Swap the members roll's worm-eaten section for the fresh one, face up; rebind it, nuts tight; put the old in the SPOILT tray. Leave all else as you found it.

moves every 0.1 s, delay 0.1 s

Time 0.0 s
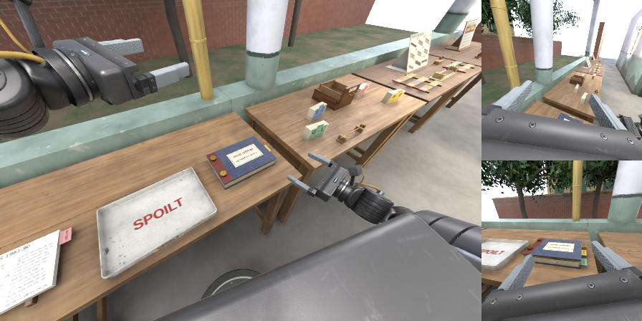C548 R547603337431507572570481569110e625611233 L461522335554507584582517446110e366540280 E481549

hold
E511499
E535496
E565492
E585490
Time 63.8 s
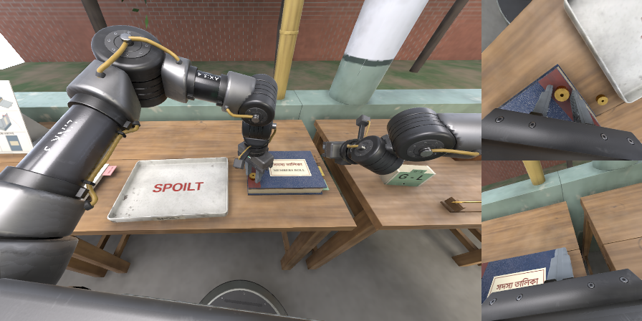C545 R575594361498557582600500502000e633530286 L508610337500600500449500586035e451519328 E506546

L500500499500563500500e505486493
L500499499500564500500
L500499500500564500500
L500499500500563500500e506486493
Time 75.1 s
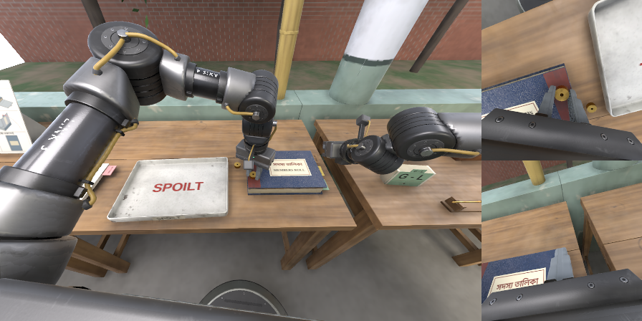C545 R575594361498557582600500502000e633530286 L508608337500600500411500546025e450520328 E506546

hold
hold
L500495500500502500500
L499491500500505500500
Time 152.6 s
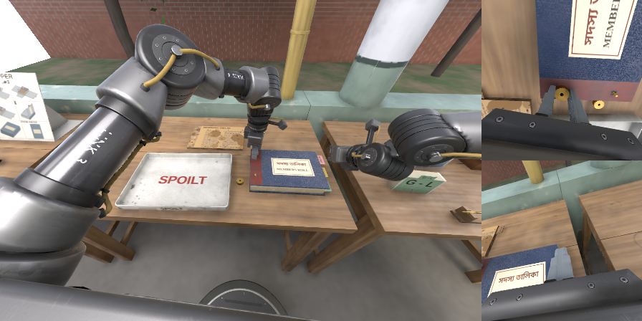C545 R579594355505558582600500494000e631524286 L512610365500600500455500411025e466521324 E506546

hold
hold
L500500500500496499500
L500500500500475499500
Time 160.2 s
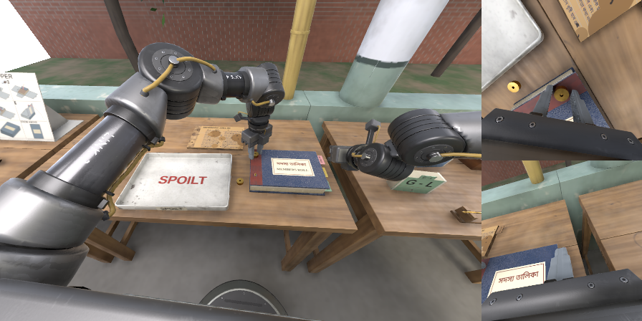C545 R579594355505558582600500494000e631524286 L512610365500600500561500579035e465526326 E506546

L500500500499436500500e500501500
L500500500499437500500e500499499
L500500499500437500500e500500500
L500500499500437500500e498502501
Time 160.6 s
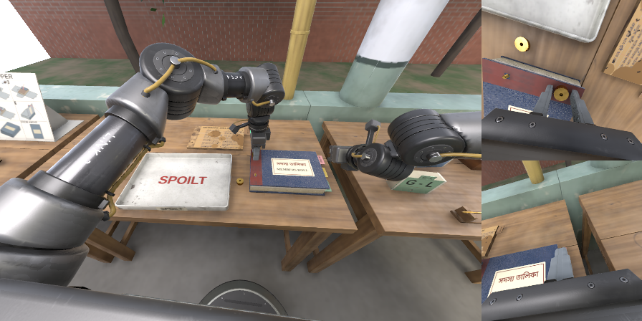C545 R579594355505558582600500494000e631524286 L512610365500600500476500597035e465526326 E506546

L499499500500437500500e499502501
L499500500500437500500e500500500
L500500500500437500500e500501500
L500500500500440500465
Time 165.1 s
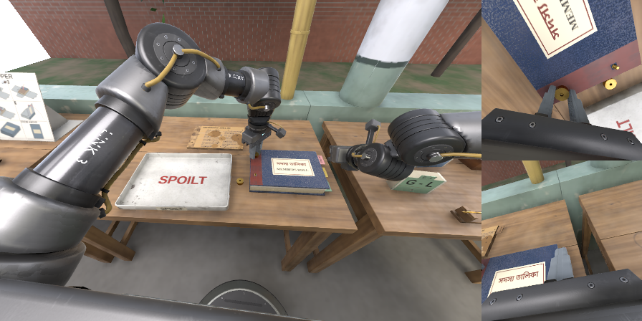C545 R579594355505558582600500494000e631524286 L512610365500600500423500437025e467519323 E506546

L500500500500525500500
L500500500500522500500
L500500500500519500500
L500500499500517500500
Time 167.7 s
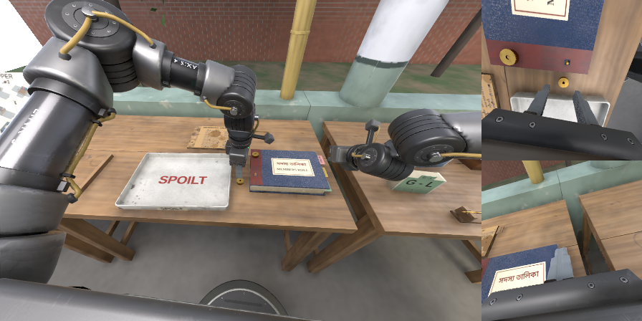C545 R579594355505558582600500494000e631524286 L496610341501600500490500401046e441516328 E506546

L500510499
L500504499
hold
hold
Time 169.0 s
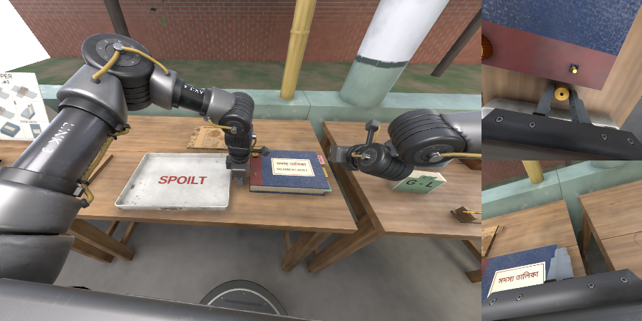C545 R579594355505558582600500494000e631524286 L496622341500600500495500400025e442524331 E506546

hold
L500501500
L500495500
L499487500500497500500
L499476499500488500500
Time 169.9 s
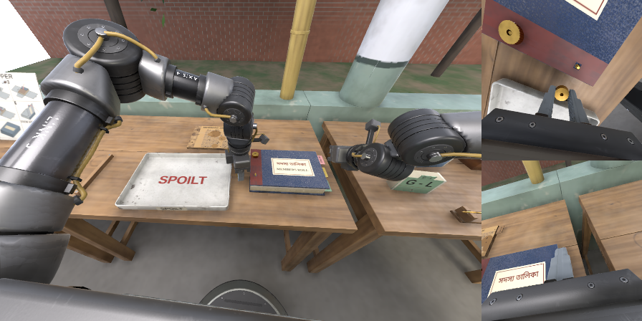C545 R579593355505558582600500494000e631524286 L496610341501600501533500406025e439518329 E506546

L500482500499444500500e499489496
L500482500500443500500e499487495
L501482499500444500500e501483493
L502484499500444500500e502488495
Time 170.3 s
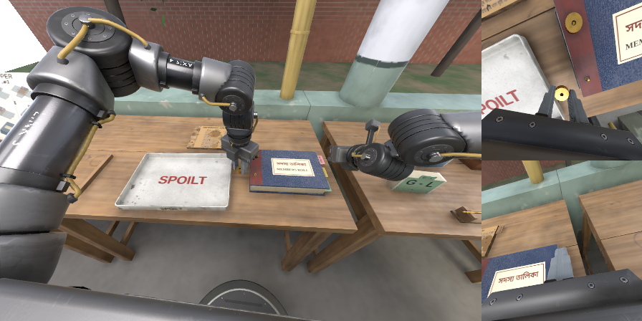C545 R579594355505558582600500494000e631524286 L496603341501600500590500457025e439513327 E506546

L505487500500445500500e505490495
L510492500499445500500e510494496
L515495499499444500500e514497497
L517496498500444500500e516497497
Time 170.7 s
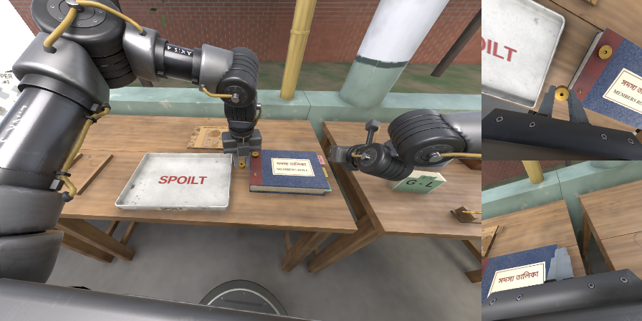C545 R579593355505558582600500494000e631524286 L499598341501600500594500533025e443510326 E506546

L517497499500444500500e516500498
L517497499500443500500e517499497
L516498499500444500500e516501498
L514500499500450500500e514498496
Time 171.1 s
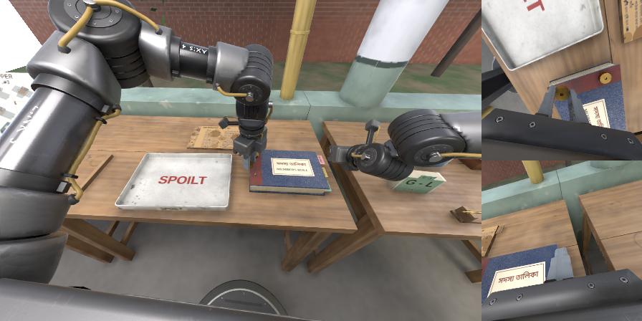C545 R579594355505558582600500494000e631524286 L506597340500600500542500591025e449510325 E506546

L511502499500457499500e511499497
L506503499500471499500
L502504499500484500500
hold
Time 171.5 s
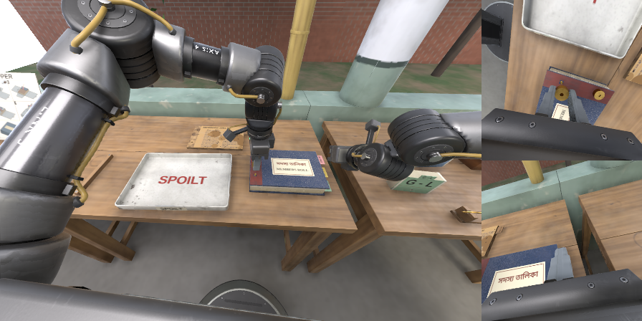C545 R579594355505558582600500494000e631524286 L510598340501600500492500600025e452511324 E506546

L500501500500498500500
hold
hold
hold
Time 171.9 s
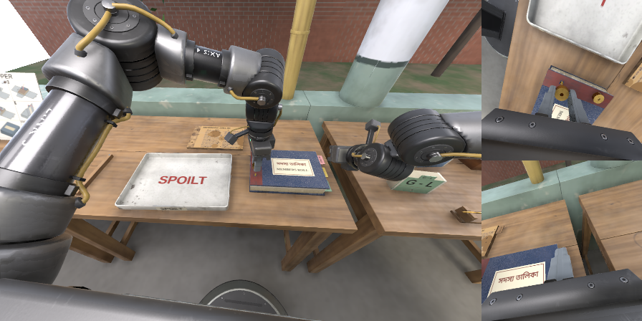C545 R579594355505558582600500494000e631524286 L510599340500600500488500599025e452511324 E506546

L500505501
L500511501
L500516500
L500518500500499500500
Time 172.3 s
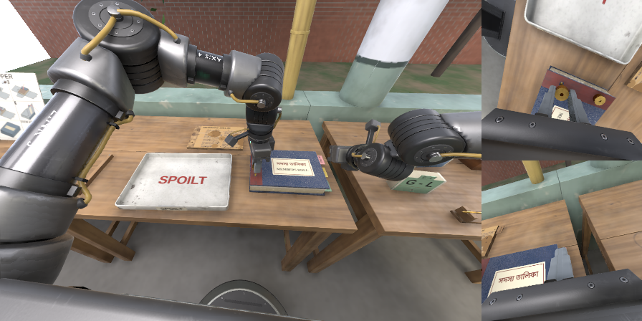C545 R579594355505558582600500494000e631524286 L510602340500600500488500599025e453514325 E506546

L500515500500495500500
L500510500500489500500
L500506500500480500500
L500504500500473500500
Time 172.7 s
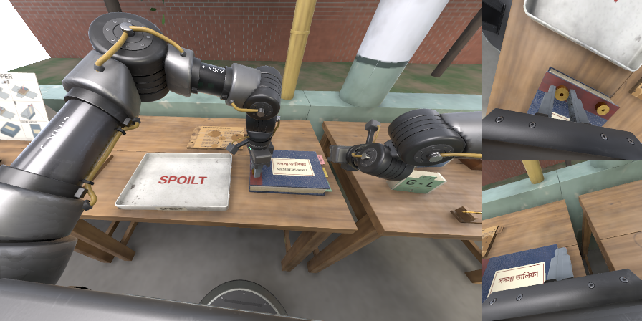C545 R579594355505558582600500494000e631524286 L510607340500600500473500596025e453518327 E506546

L500503500500469500500e499505502
L500502500500468499500e500497499
L500502500500468500500
L500502500500469500500
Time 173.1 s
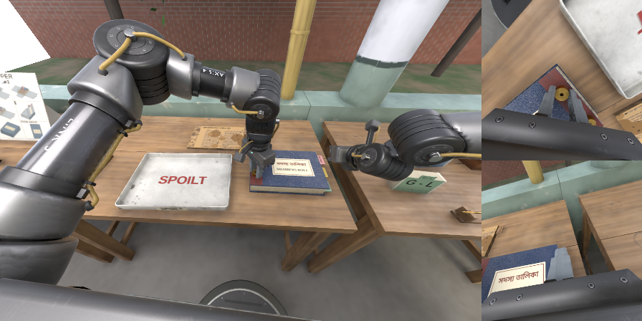C545 R579594355505558582600500494000e631524286 L510609340500600500434500575025e453519327 E506546

L500502500500474500500
L500502500500479499500
L500501500500488500500
hold
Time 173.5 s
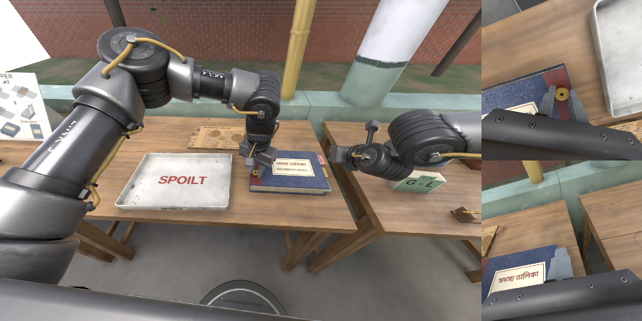C545 R579594355505558582600500494000e631524286 L510609340500600500415500553025e452522328 E506546

hold
L500501500500524500500e501492497
L500501500500548500500
L500501500500562500500
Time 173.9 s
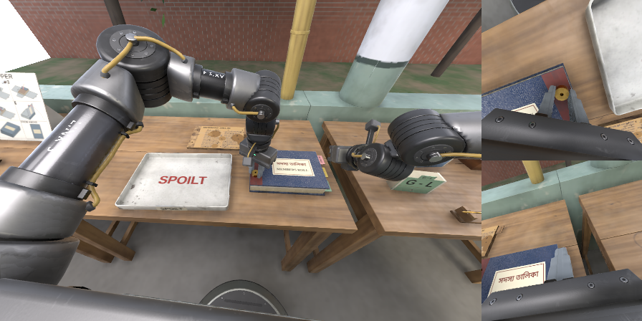C545 R579594355505558582600500494000e631524286 L510609340500600500435500576025e453519328 E506546

L500501500500564500500e504486494
L500501500500563500500
L500501500501564500500
L500501500501563500500e506486492
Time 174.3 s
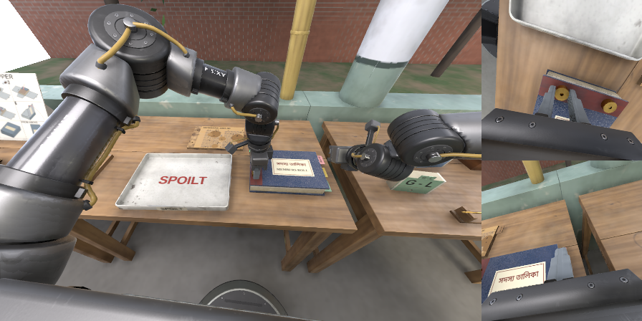C545 R579594355505558582600500494000e631524286 L510609340501600500518500598025e455514325 E506546

L500501500501563500500
L500501500501563500500
L500501500501563500500e508487491
L500501500501563500500
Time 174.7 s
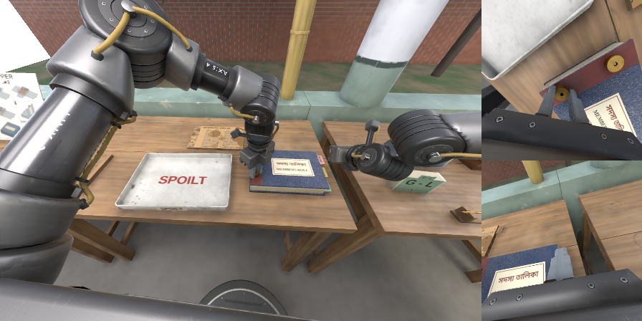C545 R579594355505558582600500494000e631524286 L510609340500600500588500547025e458508322 E506546

L500501500501563500500e504493495
L500501500501564500500e502498498
L500501501500563500500e501500500
L500501500500563500500e500501501
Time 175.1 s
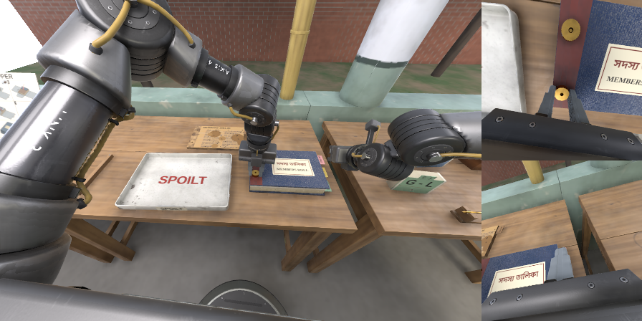C545 R579594355505558582600500494000e631524286 L510609340500600500592500462025e459506320 E506546

L500501500501562500500e500500500
L500501500500563500500e500500500
L501501500500563500500e499502501
L501501500501564500500
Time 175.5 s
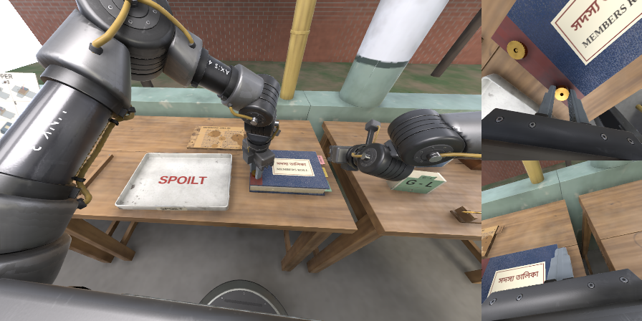C545 R579594355505558582600500494000e631524286 L510609340500600500530500405025e459506320 E506546

L501501500500564500500e500500500
L501501500500563500500e498503502
L501501500500564500500
L501501500500563500500e500501500
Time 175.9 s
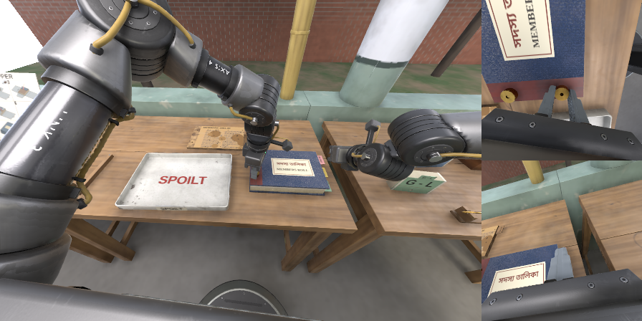C545 R579594355505558582600500494000e631524286 L510609340500600500444500417025e459506320 E506546

L501501500501559500510
L500501500500539500500
hold
L500500500
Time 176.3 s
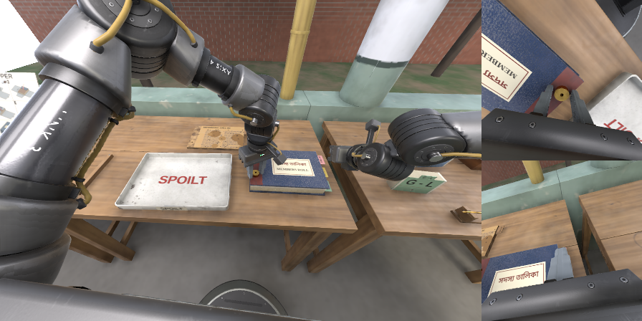C545 R579593355505558582600500494000e631524286 L510609340500600500409500460035e460505319 E506546

L500499500500496499500
L500499500500475499500
L500500500500453500500
L500501500500440500500
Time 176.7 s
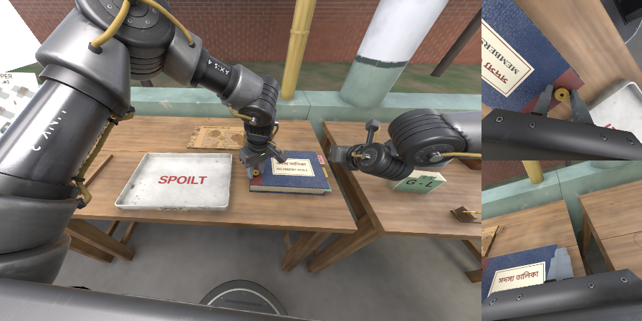C545 R579593355505558582600500494000e631524286 L510609340501600500426500432035e458507321 E506546

L500501500500438500500
L499500500500437500500
L500499500500437500500
L500500500499437500500
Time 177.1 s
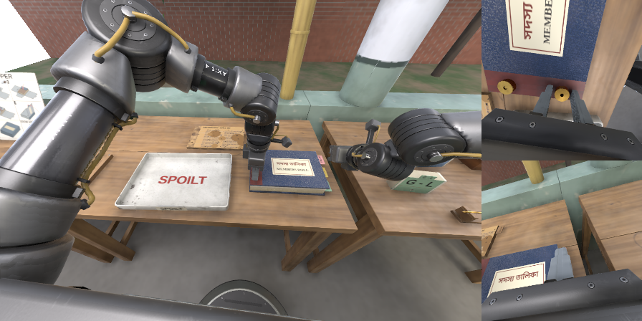C545 R579593355505558582600500494000e631524286 L510609340500600500505500400035e455513324 E506546

L500500500500436500500
L500500500500437500500e496512506
L500500499500437500500
L500500499500437500500
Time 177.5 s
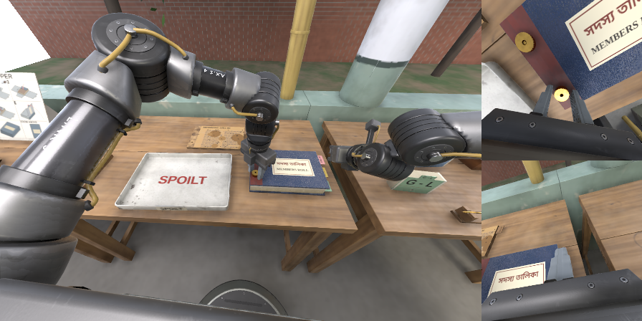C545 R579594355505558582600500494000e631524286 L510609340501600500580500441035e453519327 E506546

L499501500500436500500e499505502
L499500500499436500500e500500500
L500500500499436500500e501497499
L500500499500437500500
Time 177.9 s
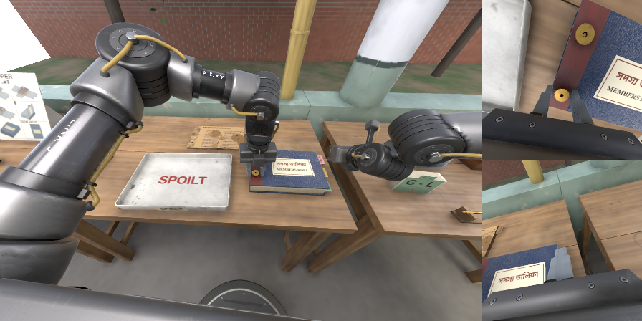C545 R579594355505558582600500494000e631524286 L510610340500600500597500526035e453520328 E506546

L500500500500437500500e499500500
L500500500500437500500e500501500
L500499500500436500500e501498499
L500500499500437500500e501498499
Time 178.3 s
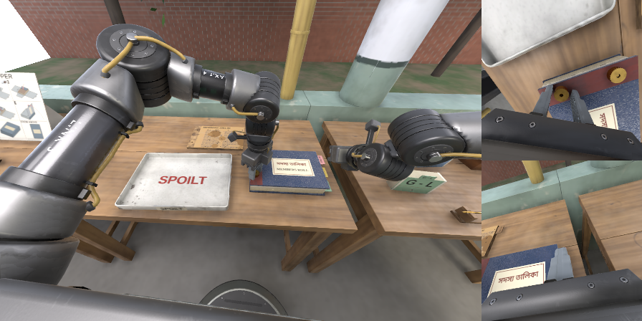C545 R579594355505558582600500494000e631524286 L510610340500600500541500591035e453521328 E506546

L500500500499438500500e500498499
L500500500499438499500e500500500
L500500500500437500500e499500500
L499500500500437500500
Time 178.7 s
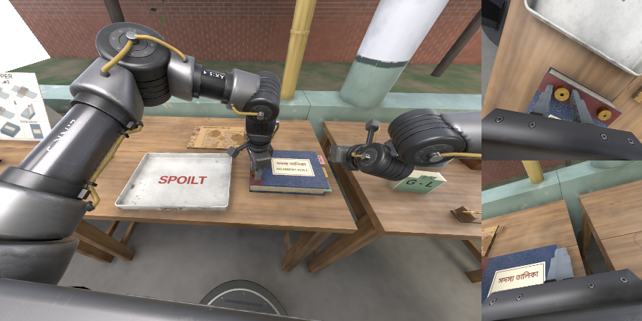C545 R579594355505558582600500494000e631524286 L510609340500600500456500590035e453520328 E506546

L500500500500441500465e499505502
L500500500500461500500
hold
hold
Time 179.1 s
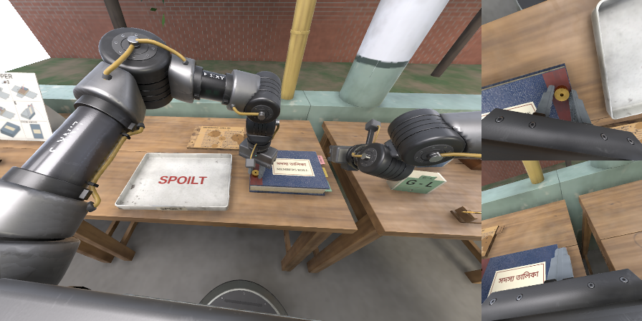C545 R579594355505558582600500494000e631524286 L510610340500600500415500552025e453522328 E506546

hold
hold
L500500500500504500500
L500500500500524500500
L500500500500547500500e502487495
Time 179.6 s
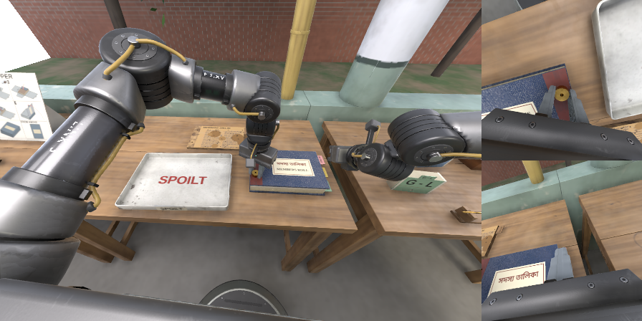C545 R579594355505558582600500494000e631524286 L510610340500600500422500562025e453521328 E506546

L500500500500560500500
L500500500500563500500
L500500500500562500500
L500500500500563500500e505485492
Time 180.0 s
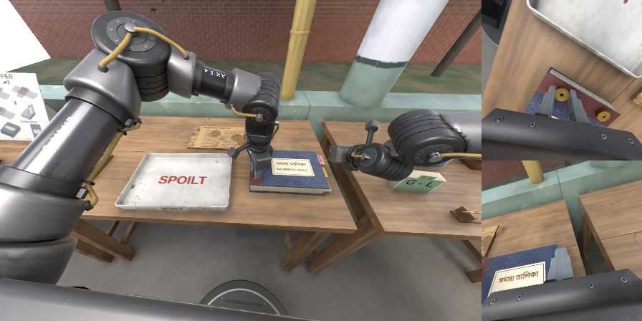C545 R579594355505558582600500494000e631524286 L510610340500600500496500600025e454516326 E506546

L500500500500563500500
L500500500501563500500
L500500500501563500500e508485491
L500500500501564500500
